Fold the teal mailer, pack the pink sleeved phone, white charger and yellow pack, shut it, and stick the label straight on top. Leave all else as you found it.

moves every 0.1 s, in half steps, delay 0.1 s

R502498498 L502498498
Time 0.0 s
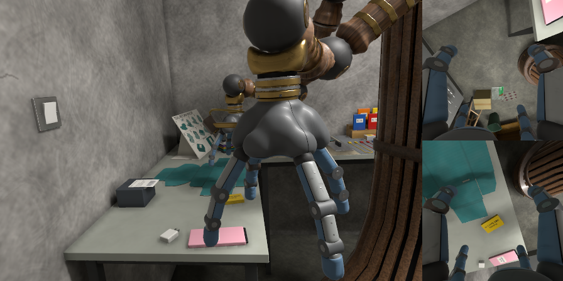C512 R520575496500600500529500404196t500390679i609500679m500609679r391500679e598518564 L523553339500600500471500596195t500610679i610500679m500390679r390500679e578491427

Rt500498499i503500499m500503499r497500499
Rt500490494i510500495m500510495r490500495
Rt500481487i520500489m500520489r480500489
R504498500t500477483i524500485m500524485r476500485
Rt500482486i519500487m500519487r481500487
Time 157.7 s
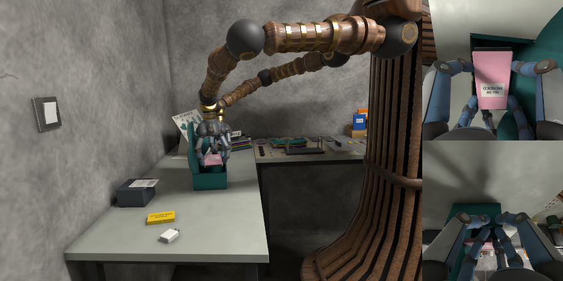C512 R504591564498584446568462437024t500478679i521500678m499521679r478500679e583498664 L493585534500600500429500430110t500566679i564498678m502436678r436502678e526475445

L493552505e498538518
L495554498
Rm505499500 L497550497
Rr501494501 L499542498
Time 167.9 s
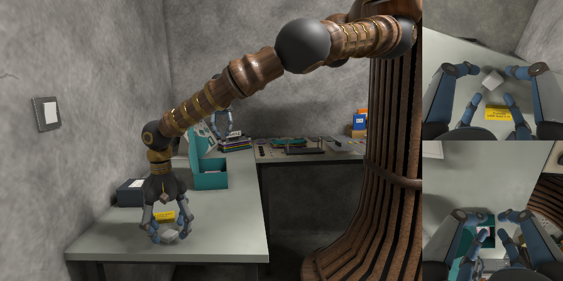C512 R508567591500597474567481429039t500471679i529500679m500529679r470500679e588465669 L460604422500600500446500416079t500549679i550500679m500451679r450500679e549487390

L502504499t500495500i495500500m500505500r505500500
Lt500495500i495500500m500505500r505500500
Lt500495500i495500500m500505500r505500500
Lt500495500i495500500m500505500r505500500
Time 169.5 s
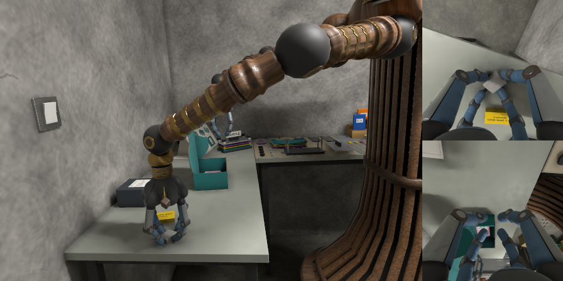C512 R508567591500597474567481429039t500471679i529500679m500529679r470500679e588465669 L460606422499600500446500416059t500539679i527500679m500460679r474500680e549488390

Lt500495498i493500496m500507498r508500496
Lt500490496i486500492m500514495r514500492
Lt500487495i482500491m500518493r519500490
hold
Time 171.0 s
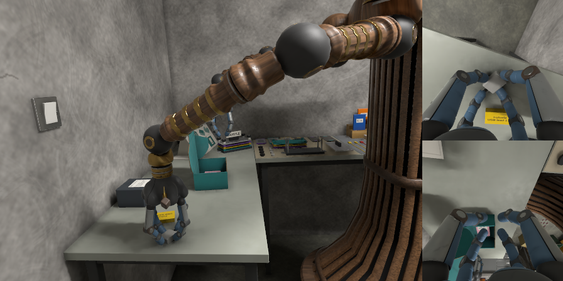C512 R508567591500597474567481429039t500471679i529500679m500529679r470500679e588465669 L461606422499600500446500416054t500537678i526500678m500463678r476500679e549488389

hold
L503466501
L503432503e501460496
L506422506e499454496
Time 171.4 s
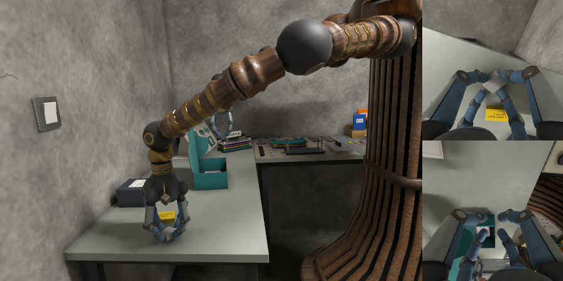C512 R508567591500597474567481429039t500471679i529500679m500529679r470500679e588465669 L461599422499600500446500416054t500537678i526500678m500463678r476500679e550483388

L513432514500502500500e499458496
L533446541
L553458568499504498500
L568472586499506498500e498468505
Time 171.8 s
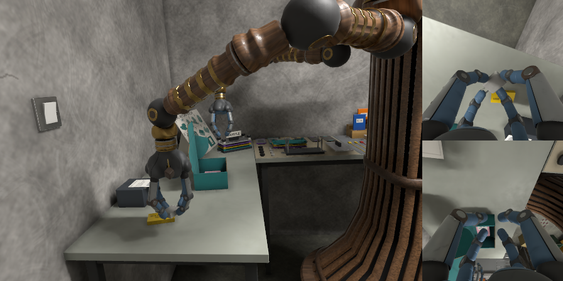C512 R508567591500597474567481429039t500471679i529500679m500529679r470500679e588465669 L467587431499600500445499417054t500537678i526500678m500463678r476500679e552473385

L573476595502506499500e493466511
L575478599502506499500
L575478599501506497500
L573480600501506497500e480480528
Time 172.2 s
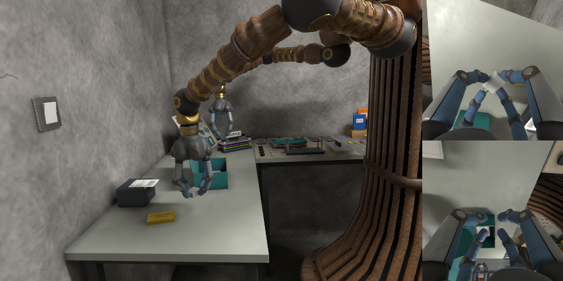C512 R508567591500597474567481429039t500471679i529500679m500529679r470500679e588465669 L483582452499600500441499419054t500537678i526500678m500463678r476500679e552465387

L567482602500506500500e475480536
L555486604500508500500e466492548
L543488610501508497500e459502559
L528492617501506497500e453508571
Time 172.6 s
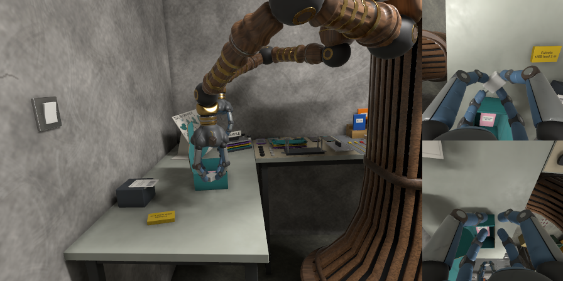C512 R508567591500597474567481429039t500471679i529500679m500529679r470500679e588465669 L494579472499600499437499422054t500537678i526500678m500463678r476500679e548461393

L521498620501506497500t500489495i484501492e450516581
L517500621502506499500e451520585
L515498622500508500500e454522592
L512498621500508500500e458522597
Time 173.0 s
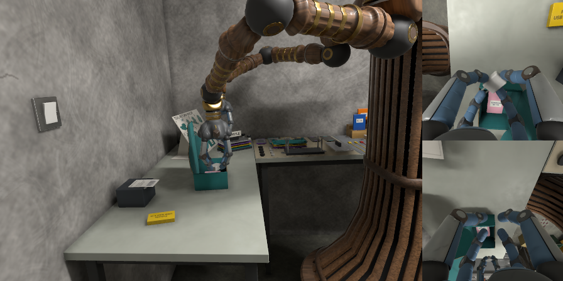C512 R508567592500597474567481429039t500471679i529500679m500529679r470500679e588465669 L499579502500600499433499426054t500537678i526500678m500463678r476500679e535463415

L508502620502506499500e463524600
L494508616503506501500e468528602
L482516612501508502500e472542607
L475524604501506502500e479546603
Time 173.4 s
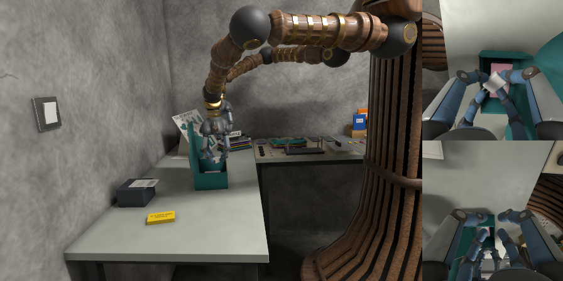C512 R508567592500597474567481429039t500471679i529500679m500529679r470500679e588465669 L497581529500600499429500429054t500537678i526500678m500463678r476500679e528469438

L472532590503506501500e485548596
L479542554e493544564
L487548517
L493550498
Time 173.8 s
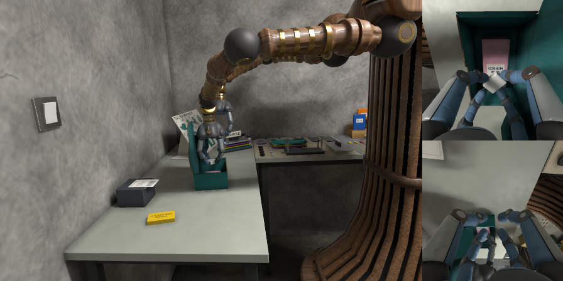C512 R508567592500597474567481429039t500471679i529500679m500529679r470500679e588464669 L493589543501600500427500431054t500537678i526500678m500463678r476500679e526476451

L495544493
L501534496
L501526497
L502522499e500514513
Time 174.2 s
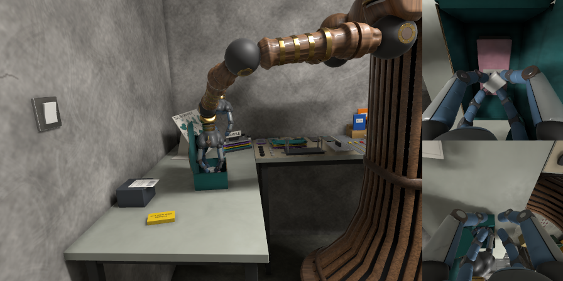C512 R508567592500597474567481429039t500471679i529500679m500529679r470500679e588464669 L492598542500600500427500431054t500537678i526500678m500463678r476500679e526483453

L501520497
L501510497
hold
hold
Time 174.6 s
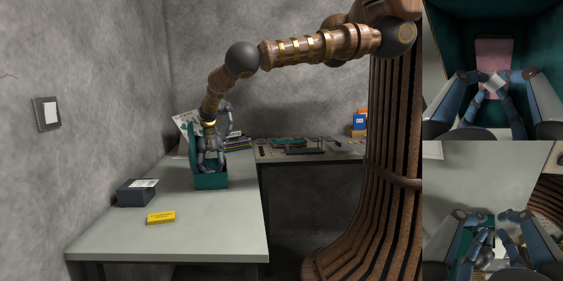C512 R508567592500597474567481429039t500471679i529500679m500529679r470500679e588465669 L492602542500600500427500431054t500537678i526500678m500463678r476500679e526485454

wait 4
L502498495
hold
L501498497
hold
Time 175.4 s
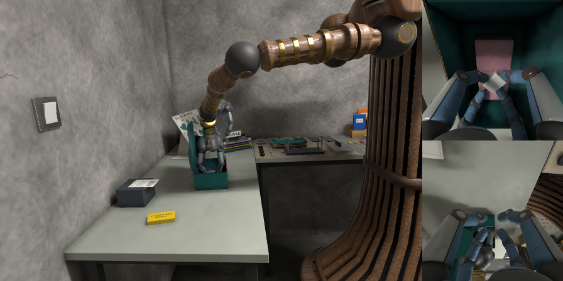C512 R508567592500597474567481429039t500471679i529500679m500529679r470500679e588465669 L492602542500600500427500431054t500537678i526500678m500463678r476500679e526485454

hold
Lt500494498i492501497m500508497r509500496
Lt500501500i499500500m500501500r501500500
Li501500500m500499500r499500500
Lt500501500i501500500m500499500r499500500
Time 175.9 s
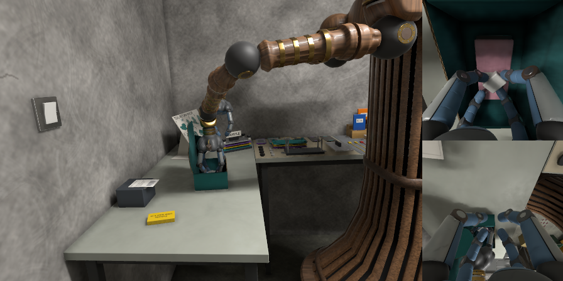C512 R508567592500597474567481429039t500471679i529500679m500529679r470500679e588465669 L492602542500600500427500431056t500538679i526500679m501462678r475500679e526485454

Lt500501499i502500499m500498499r498500499
Lt500502499i502500499m500498499r498500499
Lt500507500i511500499m500492500r489500499
Lt500506501i514500500m500493501r484500500
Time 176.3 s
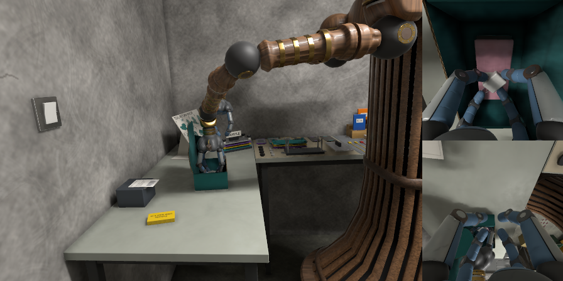C512 R508567592500597474567481429039t500471679i529500679m500529679r470500679e588465669 L492602542500600500427500431064t500542678i531500678m501458678r470500678e526485454

Lt500503501i512500501m500497501
Lt500499501m500501501
Lt500497500m499503500
Lt500498500
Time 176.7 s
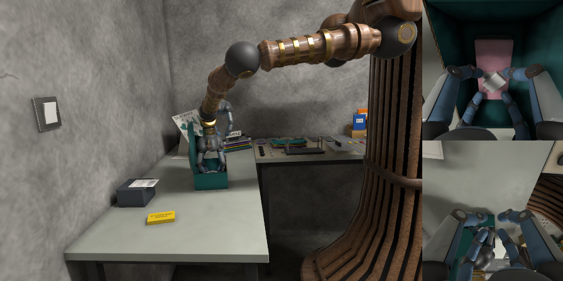C512 R508567592500597474567481429039t500471679i529500679m500529679r470500679e588465669 L492602542500600500427500431067t500543679i542500679m500456679r457500679e526485454

L502498499m500502500
hold
L504492499
L504482499
L501474497
L501472497
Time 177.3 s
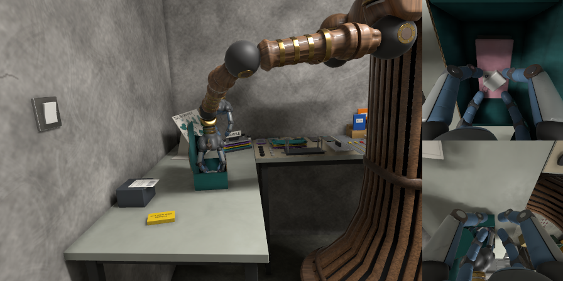C512 R508567592500597474567481429039t500471679i529500679m500529679r470500679e588465669 L492599542500600501427500431066t500543679i543500679m500457679r457500679e526483453

L502462495
Re495506498 L506444494e499468496
Re495506498 L510434486t500506500i506500500m500494500r495500500e500458487
L514436474498498501500t500511500i511500500m500489500r489500500
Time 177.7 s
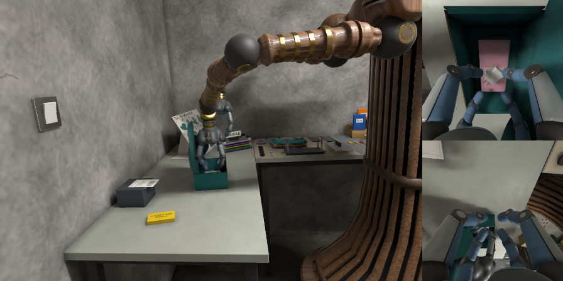C512 R508567592500597474567481429039t500471679i529500679m500529679r470500679e588465669 L493589542499600500427500431066t500543679i543500679m500457679r457500679e526476450

L522450448t500515500i516500500m500484500r485500500
L531466413499496498500t500516500i517500500m500483500r483500500e513468417
L531476388501496497500e520470400
L524484380502496499500e526476398
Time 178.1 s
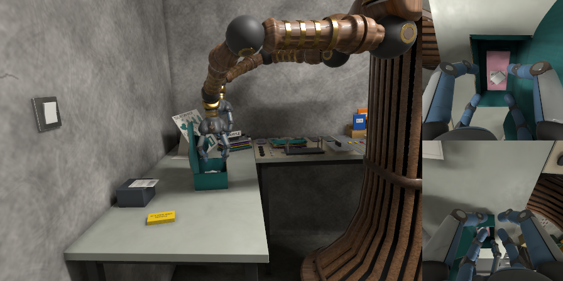C512 R508567592500597474567481429039t500471679i529500679m500529679r470500679e588465669 L497580530499600500429499430098t500559679i558500679m500442679r442500679e528469439

L511492380499496498500e530484403
L498496378499496498500e534490408
L490500379499494498500e537490413
L489500377e539494419
